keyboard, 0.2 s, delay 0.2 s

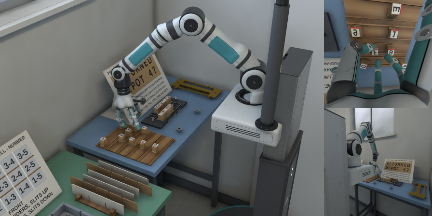R -167 1132 1753, 11 98 -16, -98 8 -17, 34, tips 0 -25 147, 113 -36 129, 15 20 147, -14 20 146, -113 -37 129. Base. Camera 1220, 0 51 86, 100 1 0

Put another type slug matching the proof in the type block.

> a30 s27 q8
